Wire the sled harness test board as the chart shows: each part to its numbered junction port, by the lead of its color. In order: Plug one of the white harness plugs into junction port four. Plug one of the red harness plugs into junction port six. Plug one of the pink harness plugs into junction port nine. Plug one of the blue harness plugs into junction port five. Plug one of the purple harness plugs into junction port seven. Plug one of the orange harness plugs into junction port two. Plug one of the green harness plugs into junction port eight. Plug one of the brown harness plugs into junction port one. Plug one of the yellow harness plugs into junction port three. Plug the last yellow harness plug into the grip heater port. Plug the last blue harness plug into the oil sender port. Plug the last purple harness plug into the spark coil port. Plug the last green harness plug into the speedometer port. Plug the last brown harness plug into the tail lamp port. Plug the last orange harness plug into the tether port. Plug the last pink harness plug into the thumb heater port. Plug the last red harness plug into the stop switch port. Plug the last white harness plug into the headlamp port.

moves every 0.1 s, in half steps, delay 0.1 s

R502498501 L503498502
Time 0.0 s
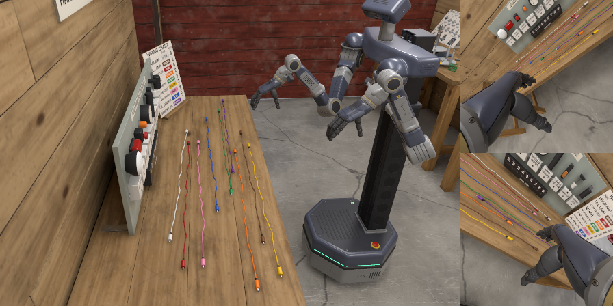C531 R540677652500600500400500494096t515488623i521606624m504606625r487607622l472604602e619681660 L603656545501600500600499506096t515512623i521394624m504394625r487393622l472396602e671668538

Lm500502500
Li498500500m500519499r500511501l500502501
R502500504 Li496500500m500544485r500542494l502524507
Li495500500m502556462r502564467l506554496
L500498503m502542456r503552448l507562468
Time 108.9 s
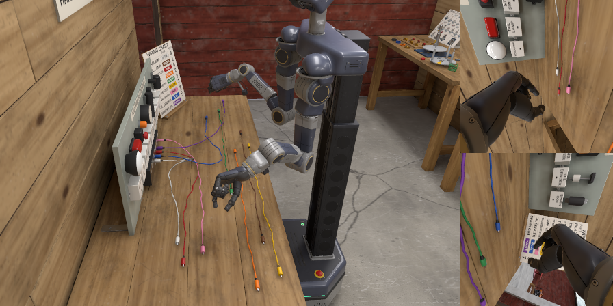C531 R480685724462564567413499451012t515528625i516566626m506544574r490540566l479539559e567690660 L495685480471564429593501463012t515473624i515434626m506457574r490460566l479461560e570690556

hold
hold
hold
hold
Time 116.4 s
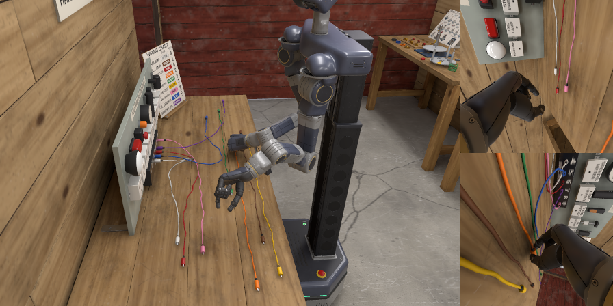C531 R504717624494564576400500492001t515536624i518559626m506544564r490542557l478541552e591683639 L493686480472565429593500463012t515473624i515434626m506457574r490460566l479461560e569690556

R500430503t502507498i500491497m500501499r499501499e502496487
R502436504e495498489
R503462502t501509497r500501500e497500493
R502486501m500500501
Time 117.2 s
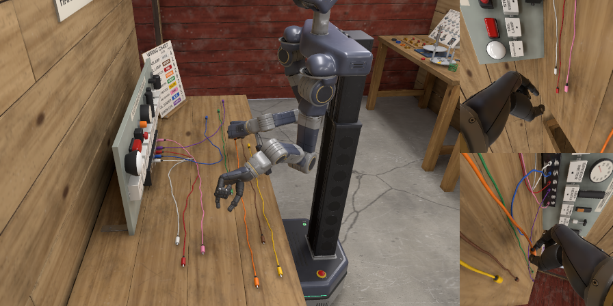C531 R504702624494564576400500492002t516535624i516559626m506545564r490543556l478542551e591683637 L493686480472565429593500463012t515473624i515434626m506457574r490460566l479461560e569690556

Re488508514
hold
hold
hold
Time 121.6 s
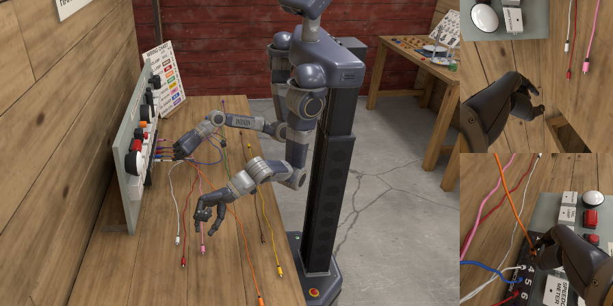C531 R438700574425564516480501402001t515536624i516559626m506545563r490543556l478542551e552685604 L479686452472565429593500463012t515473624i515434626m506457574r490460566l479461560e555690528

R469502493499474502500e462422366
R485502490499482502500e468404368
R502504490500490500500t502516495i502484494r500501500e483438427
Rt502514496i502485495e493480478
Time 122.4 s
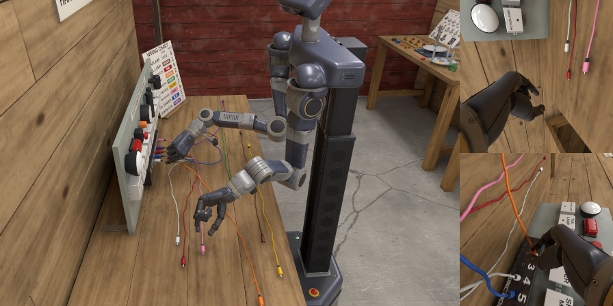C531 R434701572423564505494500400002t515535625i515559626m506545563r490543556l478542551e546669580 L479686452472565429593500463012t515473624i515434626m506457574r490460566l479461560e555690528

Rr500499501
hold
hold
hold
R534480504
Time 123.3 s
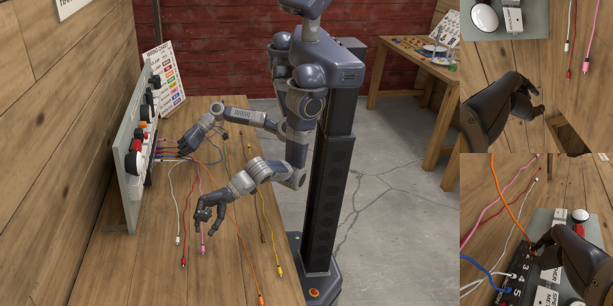C531 R450691573423564504494500400002t515535624i516559626m506545564r490542557l478542551e560669581 L479686452472565429593500463012t515473624i515434626m506457574r490460566l479461560e555690528

R573454507t501514495i502485494e562486499
R575454509t502516495i503484494e562484502
R572456509t502518494i503483494e559482503
R545472505e536486501
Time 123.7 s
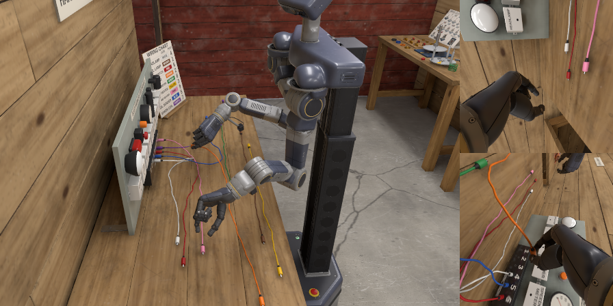C531 R465681574423564504494500400001t515536624i516559626m507545563r490543556l478542551e574666581 L479686452472565429593500463012t515473624i515434626m506457574r490460566l479461560e555690528

R517490504
Rt501514495i502484494
Rt501509497i502489496
Rt501507498i502491497
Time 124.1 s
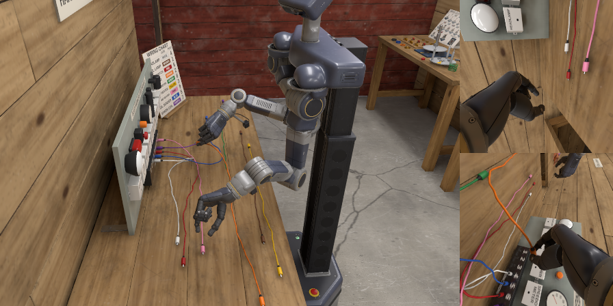C531 R467680574424564505494500400002t515535624i516559626m507545563r490543556l478542551e576665581 L478686452472565429593500463012t515473624i515434626m506457574r490460566l479461560e555690528

Rt501508497
Rm500500501
R502500501
R502504501
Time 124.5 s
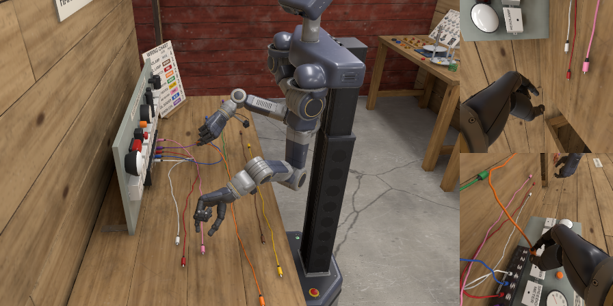C531 R467680574423564505494500400002t515535624i516559626m507545563r490543556l478542551e576665581 L479686452472565429593500463012t515473624i515434626m506457574r490460566l479461560e555690528

R504508501500498500500e503514517
R506514499e504526532
R504520501500496500500e502532538
R504524501e502536546
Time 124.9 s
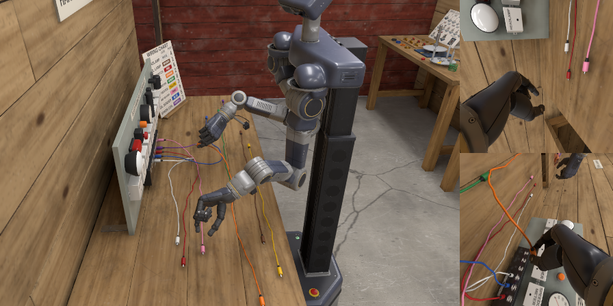C531 R468684574424564503496500400002t515535624i516559626m507545564r490543556l478542551e577670587 L479686452472565429593500463012t515473624i515434626m506457574r490460566l479461560e555690528

R504526501500496500500e502540556
R503528502500494500500e498542565
R499532504e493544576
R497532505498496499500e487544584
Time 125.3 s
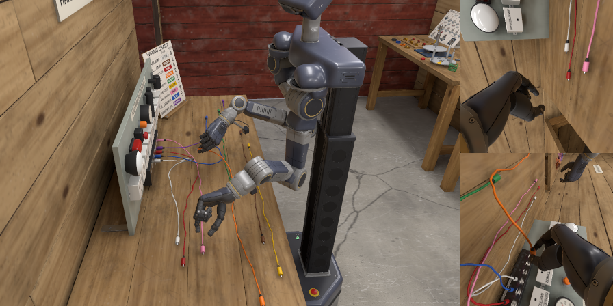C531 R468690574424564501499501400002t515535624i516559626m507545564r490543556l478542551e576679601 L479686452472565429593500463012t515473624i515434626m506457574r490460566l479461560e555690528

R491530509497494500500e478540587
R485528511499494502500e466536586
R475522512500494500500e451532583
R466510510500494500500e439526579
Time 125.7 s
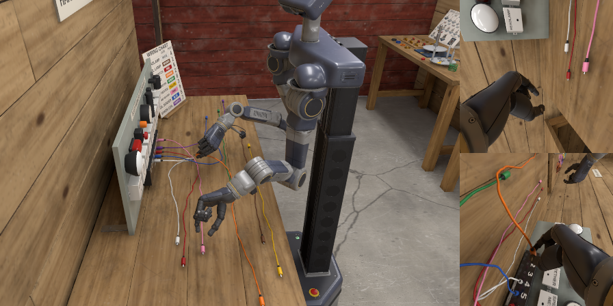C531 R464697575424565498503500400002t515535624i516559626m507545564r490543556l478542551e569687620 L479686452472565429593500463012t515473624i515434626m506457574r490460566l479461560e555690528

R468500507e436518577
R472494505500498500500e437510575
R476488500e435502572
R477484498499498502500e435496564
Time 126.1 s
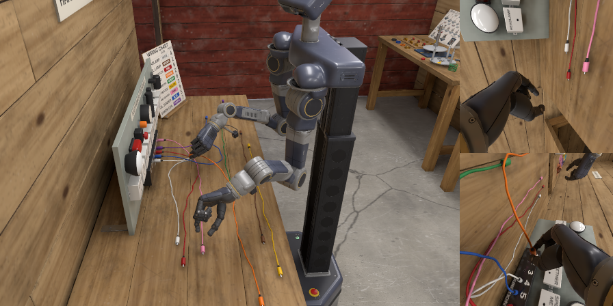C531 R457696576424565496505500400002t515535624i516559626m507545564r490543556l478542551e555690637 L479686452472565429593500463012t515473624i515434626m506457574r490460566l479461560e555690528

R478482497e436492556
R478482497500498500500
R479480495
R482480495500498500500
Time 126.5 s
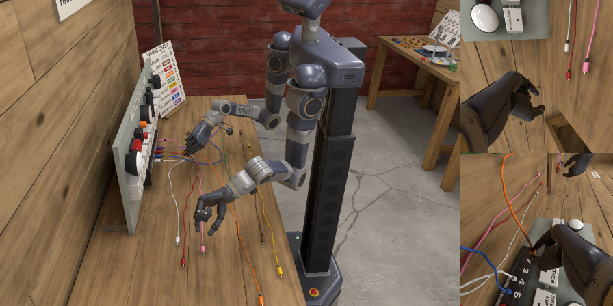C531 R452692575424565495506500400002t515535624i516559626m507545564r490543556l478542551e541687647 L479686452472565429593500463012t515473624i515434626m506457574r490460566l479461560e555690528

R486482495499498502500
R489486495e468488517
R493490495
R498494499
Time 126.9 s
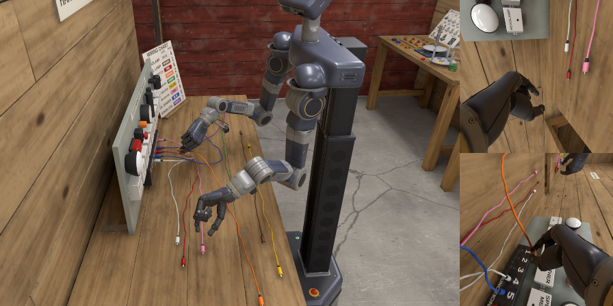C531 R449689574424564495507500400002t515535624i516559626m507545564r490543556l478542551e534685651 L479686452472565429593500463012t515473624i515434626m506457574r490460566l479461560e555690528

hold
hold
hold
hold
R482518502
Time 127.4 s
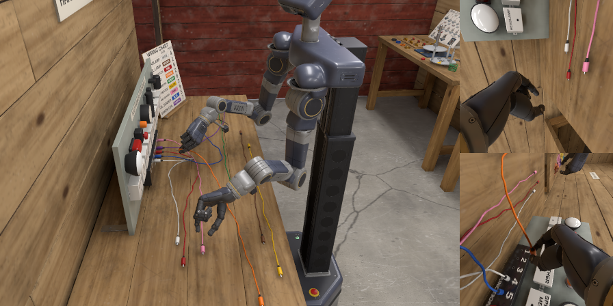C531 R449689574424564494507500400002t515535624i516559626m507545564r490543556l478542551e534685651 L479686452472565429593500463012t515473624i515434626m506457574r490460566l479461560e555690528

R460538501t502509498r500500501l500500501
R448544498
R444544492t502511497i501490497
R446534486t501512496i501488496r500500499l501500499
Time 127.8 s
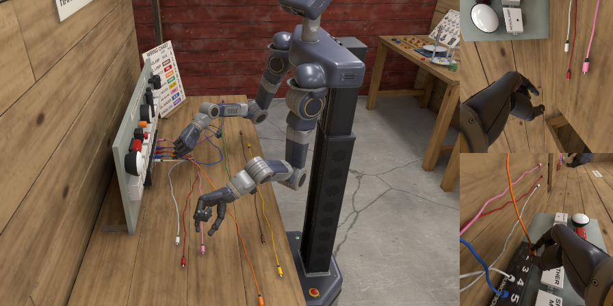C531 R438698573424564495507500400002t516535624i516559626m507545564r490543557l478542552e527682652 L478686452472565429593500463012t515473624i515434626m506457574r490460566l479461560e555690528

R451524483t501514496i501486496m500500499
R463516483t501515495i502485495
R473510486t501516495i503483494
R486504492t501514495i503484494
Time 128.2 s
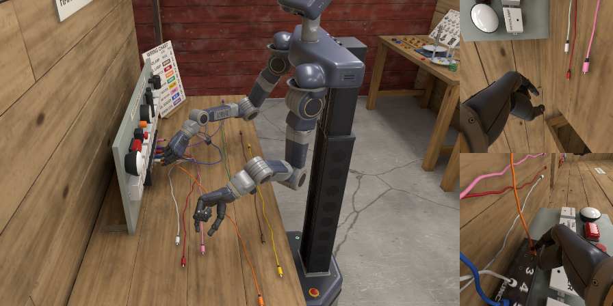C531 R428703569424564495507500400001t516536624i516559626m507545563r490543556l478542551e518679651 L479686452472565429593500463012t515473624i515434626m506457574r490460566l479461560e555690529

R494500498t500509497i502489496
R500500500t500508498i501491497
Rm500500501
Rl500500501
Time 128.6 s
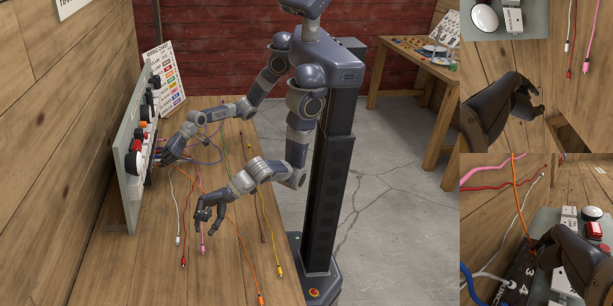C531 R427703569424564495507500400002t516535625i516559626m507545563r490543556l478542551e517678651 L479686452472565429593500463012t515473624i515434626m506457574r490460566l479461560e555690529

Rt500509497
hold
hold
hold
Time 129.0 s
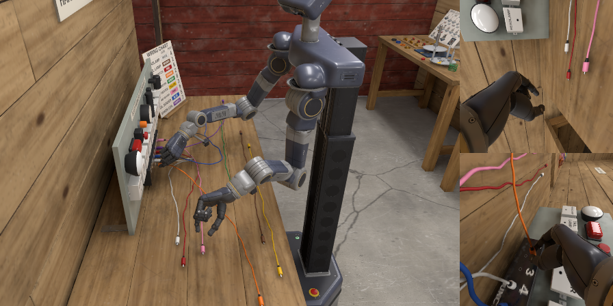C531 R427703569424564495507500400002t516535624i516559626m507545564r490543556l478542552e517678651 L479686452472565429593500463012t515473624i515434626m506457574r490460566l479461560e555690529

hold
R497510500501496498500
R493522500501494496500
R491524499500496493500
R491522499500496493500
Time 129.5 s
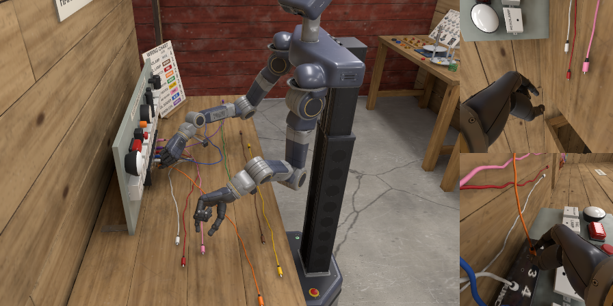C531 R426706569425566493510500400002t516535624i516559626m507545564r490543556l478542552e514676651 L479686452472565429593500463012t515473624i515434626m506457574r490460566l479461560e555690529

R492516501
R494506501
R496500499t499509497r500500501
R496498499
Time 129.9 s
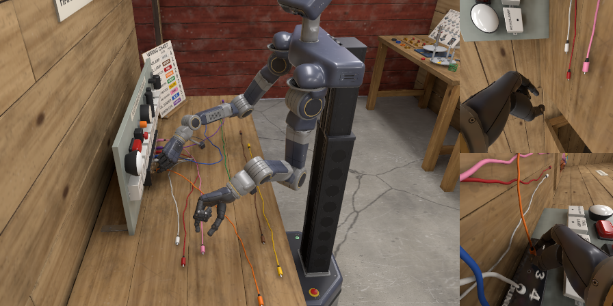C531 R424710568427568492511500401002t516535624i516559626m507545564r490543556l478542552e512675651 L479686452472565429593500463012t515473624i515434626m506457574r490460566l479461560e555690529

R496500502
R496500502
R496498502
R493496503
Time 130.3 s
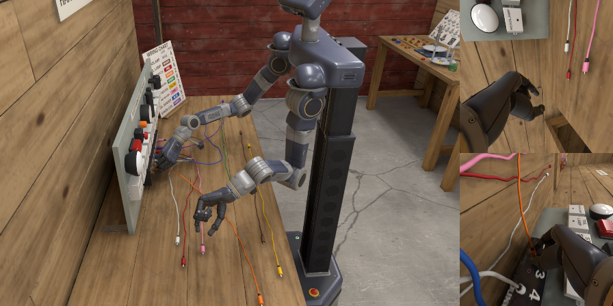C531 R423710568427568492511500401002t516535624i516559626m507545564r490543557l478542552e511674651 L479686452472565429593500463012t515473624i515434626m506457574r490460566l479461560e555690529

R493496503
R490496503t499510497i502489496r500500499
R490498503t499511497i502487496
Rt499513496i502486495m500500499l500500499
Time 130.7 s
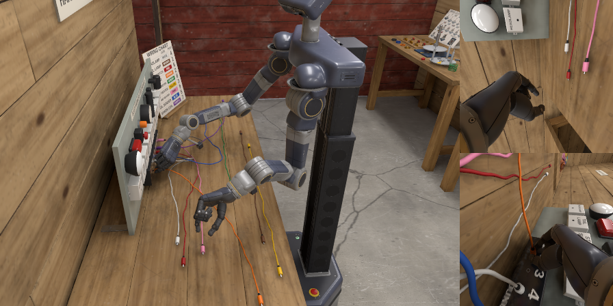C531 R422709568427568492511500401002t516535624i516559626m507545564r490543557l478542552e510674651 L479686452472565429593500463012t515473624i515434626m506457574r490460566l479461560e555690528

R492498504t499515495i503485495
Rt499516495i503483494
Rt499517494i503482493
hold
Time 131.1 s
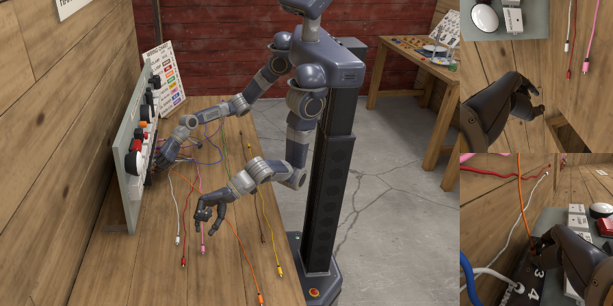C531 R422709568427568492511500401001t516536624i516559626m507545563r490543556l478542551e510674651 L479686452472565429593500463012t515473624i515434626m506457574r490460566l479461560e555690528

Rt499516494
R499498502
R502498501t499512496i502486495
Rt500504499i501495499
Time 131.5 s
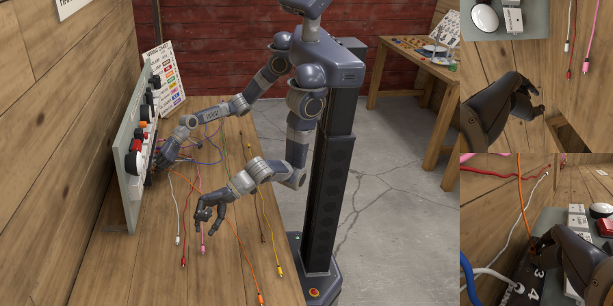C531 R422709568427568492511500401001t516536624i516559626m507545563r490543556l478542551e510674651 L479686452472565429593500463012t515473624i515434626m506457574r490460566l479461560e555690528

Rt500499500i500501500
Rt500498500i500502500
Rt500497500i500503500
Rt500497500i499503500
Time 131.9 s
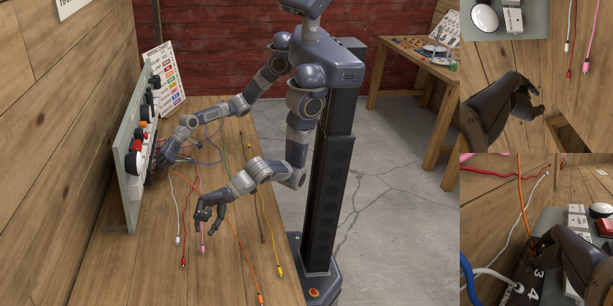C531 R422709568427568492511500401005t516534624i516562626m507545563r490543556l478542551e510674651 L479686452472565429593500463012t515473624i515434626m506457574r490460566l479461560e555690528

Ri499503500
hold
Rm500500502r500498502l500499501
Rt499499500i500500499m500499507r500499504l501498505
Ri500499499m500499505l500499504
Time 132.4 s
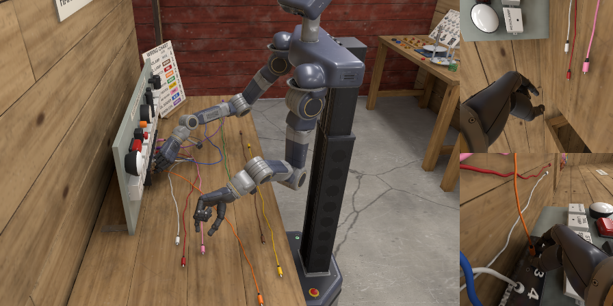C531 R422709568427568492511500401008t516531624i515565626m507545564r490542557l478541551e510674651 L479686452472565429593500463012t515473624i515434626m506457574r490460566l479461560e555690529

Rm500497505r500499506l501499503
Ri500499500m499500505l500500502
Rm499500505r500499505
Rr500500502l500500502
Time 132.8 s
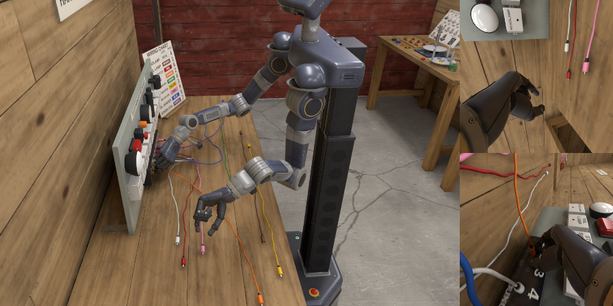C531 R422709568427568492511500401008t515531624i515564625m506543571r490540564l478540556e510674651 L479686452472565429593500463012t515473624i515434626m506457574r490460566l479461560e555690529

R504500501m500500502r500500502
R510506500500504507500l501500502
R515508496499508512500m500501501
R512504496m500501501
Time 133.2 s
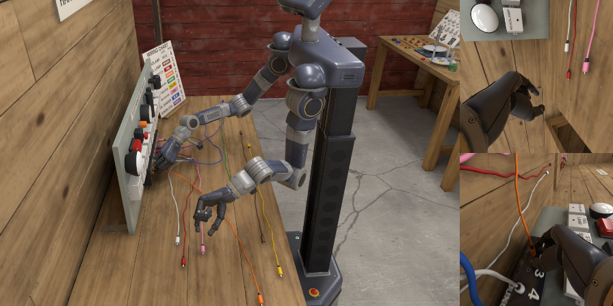C531 R423711568425566493509500400008t515531624i515564625m506543574r490540566l479540558e514677650 L478686452472565429593500463012t515473624i515434626m506457574r490460566l479461560e555690529

Rl500500501
hold
Rt500504500i501496500
R502498501t500505500i501495500
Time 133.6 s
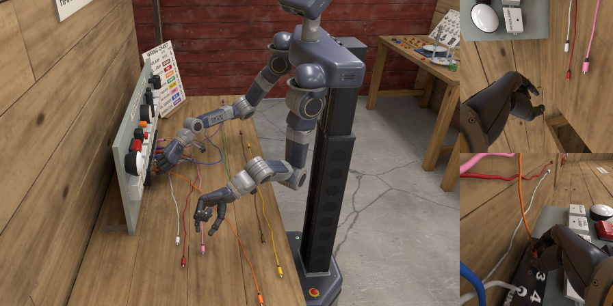C531 R424711568424564494508500400008t515531624i515563625m506544574r490540566l479540559e514677650 L479686452472565429593500463012t515473624i515434626m506457574r490460566l479461560e555690529

Rt500505500
Rt500505500i500495500
Rt501509497i501491497m500500499r500500499
Rt502518493i503482493m500500497r500500497l500500498
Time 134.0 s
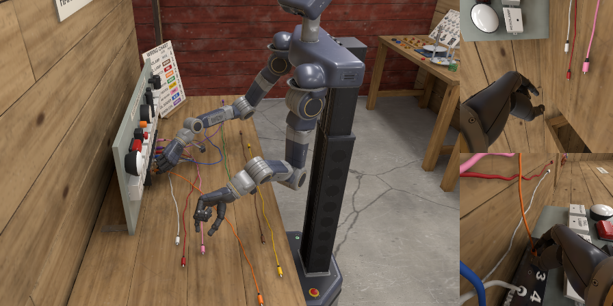C531 R424711568424564494508500400003t515534625i516560626m506544574r490540566l479540559e514677650 L479686452472565429593500463012t515473624i515434626m506457574r490460566l479461560e555690529

Rt503525489i505475488
R500498503i504477489m500500497r500500497l501500497
R499496504t502525489i504476489m500500497r500500497
R495496507m500500497r500500497l501501498
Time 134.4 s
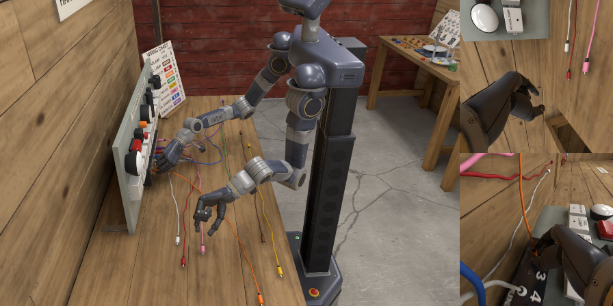C531 R423711568424564494508500400000t516536624i516558625m506544571r490540563l479540557e514677650 L479686452472565429593500463012t515473624i515434626m506457574r490460566l479461560e555690529

R491496506t502524490m500500497r500500497l500500498
hold
Rm500500497r500500497l500500498
R492498504
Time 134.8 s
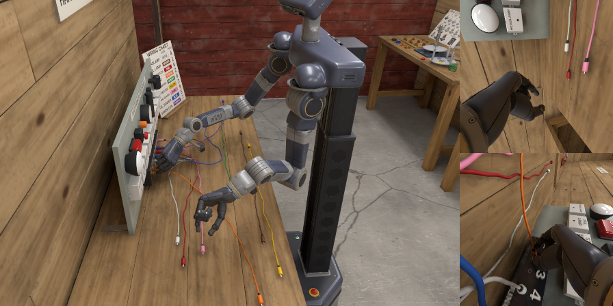C531 R423710568424565494508500400000t516536624i518558625m506544568r490540560l479540554e514676650 L479686452472565429593500463012t515473624i515434626m506457574r490460566l479461560e555690528

hold
Rm500500497r499501498l500501498
Rt504529487i504470485
R491496506t504532484i504468482m500501498
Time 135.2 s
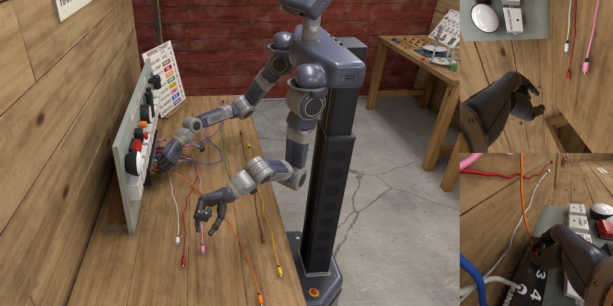C531 R423711568424565494508500400000t516536624i518558625m506544564r490541557l479541552e514676650 L479686452472565429593500463012t515473624i515434626m506457574r490460566l479461560e555690528

R488496506m500501499r500502499l500501499
R484496508
R481494509t504532484i506468483
R479494509
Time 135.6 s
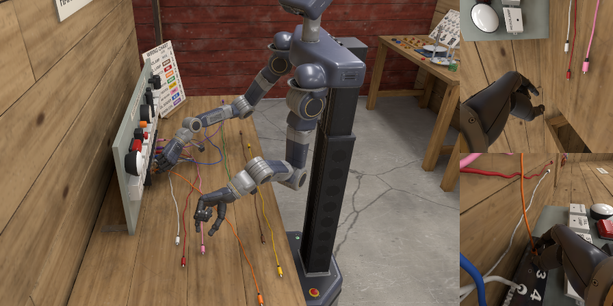C531 R423711568424565494508500400000t516537624i517558625m506545563r490542556l478542551e513676650 L479686452472565429593500463012t515473624i515434626m506457574r490460566l479461560e555690528

R476494510
R476496510
hold
hold
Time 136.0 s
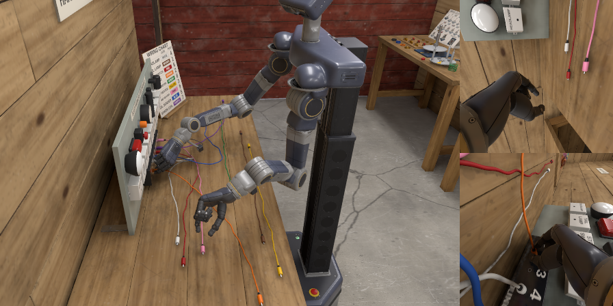C531 R421711568424565493509500400000t517537624i516558625m506545563r490542556l478542551e511675650 L479686452472565429593500463012t515473624i515434626m506457574r490460566l479461560e555690528

R492496504
R502498501t502525489i504475488
R502500501t501509497i502491497e503502502
Rt501500500i500501500e498498503
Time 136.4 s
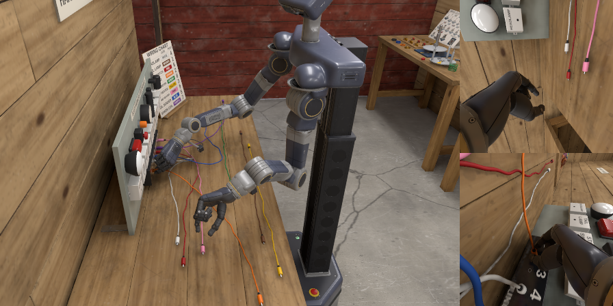C531 R422711568424564494508500400000t516536624i517558625m506545563r490542556l478542551e512676650 L478686452472565429593500463012t515473624i515434626m506457574r490460566l479461560e555690528

Rt501498500i499502500
Rt501497500i499503500
Rt500496500i499503500
hold
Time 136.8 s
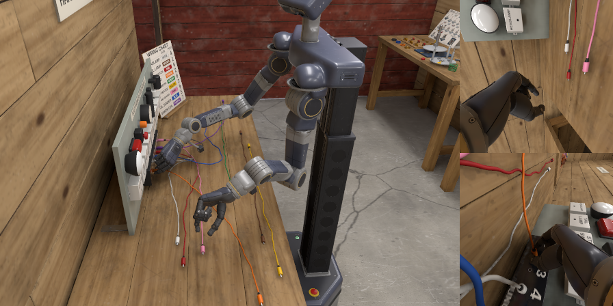C531 R421711568424564494508500400005t517534624i516562625m506545563r490542556l478542551e512676650 L478686452472565429593500463012t515473624i515434626m506457574r490460566l479461560e555690528

Rt500497500m500500502r500499502l500499501
R504494501t499498500m500501504r500497503
R512478501m500499506r500498506l501498505
R516464502t499498500i500501500m500497506l501499503
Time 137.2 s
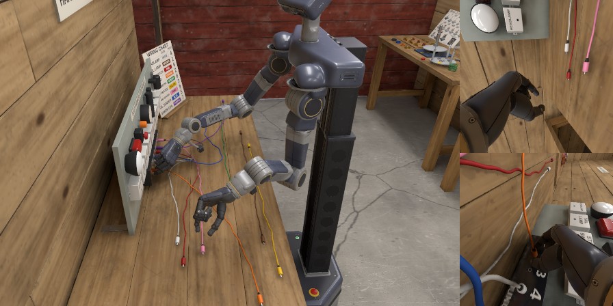C531 R422710568424564494508500400010t516530624i516564626m506545566r490540558l478541552e513676651 L479686452472565429593500463012t515473624i515434626m506457574r490460566l479461560e555690528

R513470502m500499506r500500503l501499506
R509484501m500500505r500500502
R504494501m500500502r500500502l500499504
Ri499500500m500500502r500500502l500500502
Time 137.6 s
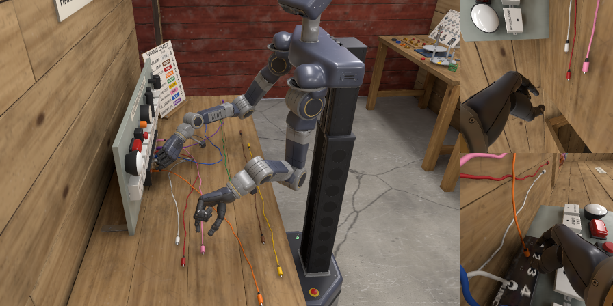C531 R424705568424564494508500400011t515529624i516565626m506544573r490540563l479540558e514676651 L479686452472565429593500463012t515473624i515434626m506457574r490460566l479461560e555690528

Rr500500502l500500501
Rr500500502
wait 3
R501496498
hold
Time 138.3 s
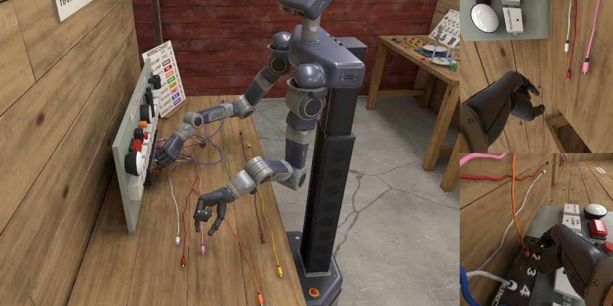C531 R424705568424564494508500400011t515529624i515565626m507543574r490540566l478539559e513676651 L479686452472565429593500463012t515473624i515434626m506457574r490460566l479461560e555690528

R502498501
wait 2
R529478504500508500500t499499501i500501500 L508502527500496500500
R556458508500516500500 L512506552500494500500
R562452524499520502500t500499500 L518508569500492500500
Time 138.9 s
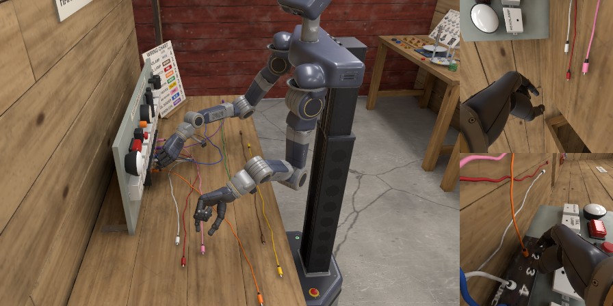C531 R428702568423564497504500400012t515528624i515566626m507543574r490540566l478539559e519680650 L479686456473565429594500465012t515473624i515434626m506457574r490460566l479461560e562690531

R556458542499524502500 L519508577500490500500
R543470567500524500500 L517508580500490500500
R531484588501524498500 L516510582500492500500
R524492598501524498500 L516512582500492500500
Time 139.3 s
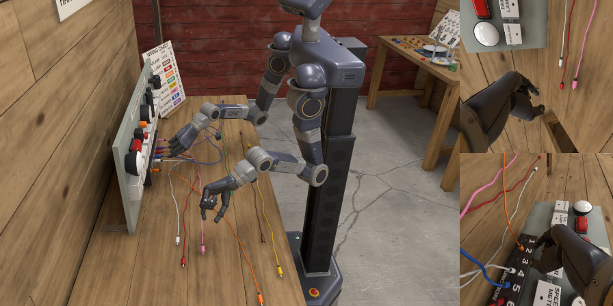C531 R439693580424564510487499401013t515527624i515566626m506544574r490540566l478539559e536687647 L483688473478565427596500471012t515473624i515434626m506457574r490460566l479461560e581687533

R522492601502526501500 L516512582500490500500
R522492604502526501500 L517510583500490500500
R523494602501524498500 L518510581500490500500
R522494601501524498500 L517510580500490500500
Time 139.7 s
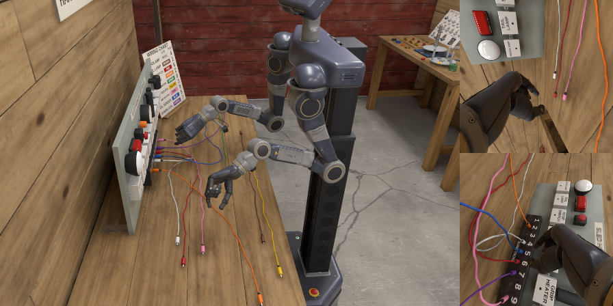C531 R444692603427564524469499405013t515527624i515566626m506544574r490540566l478539559e554690637 L487691491483565426598499478012t515473624i515434626m506457574r490460566l479461560e593682531

R521494603503524500500 L517512580500490500500
R522494604503524500500 L517512580500488500500
R522494601500524500500 L517510580500488500500
R522494601500524500500 L517510580500490500500
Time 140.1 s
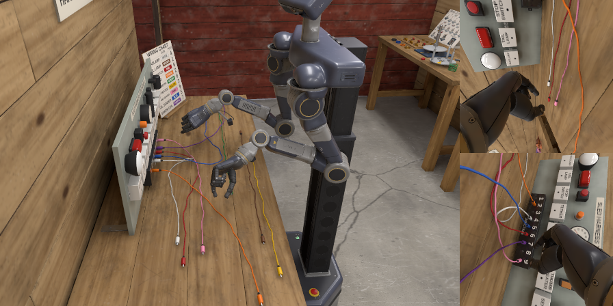C531 R448690626432564537452500412013t515527624i515566626m506544574r490540566l478539559e562689626 L491694509489565424599500486012t515473624i515434626m506457574r490460566l479461560e593682528

R522492601500524500500 L517510580500490500500
R522492601501524498500 L517510580500490500500
R522492601501524498500 L516512582500490500500
R522492601500524500500 L517512580500490500500
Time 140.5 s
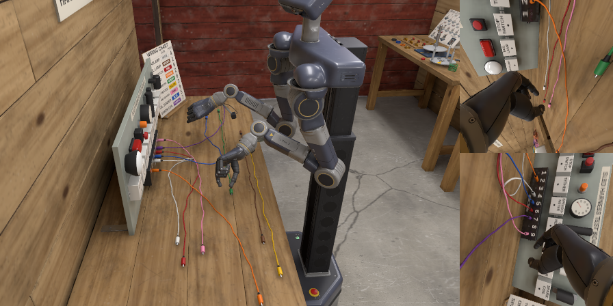C531 R453689648440564548437500422013t515527624i515566626m506544574r490540566l478539559e561689624 L495696528494564424600500493012t515473624i515434626m506457574r490460566l479461560e583686524

R520492600502524501500 L516514578501490498500
R520492600502524501500 L514520566501490498500
R520492600500524500500 L512526552501490498500
R521492598500524500500 L509536533501490498500
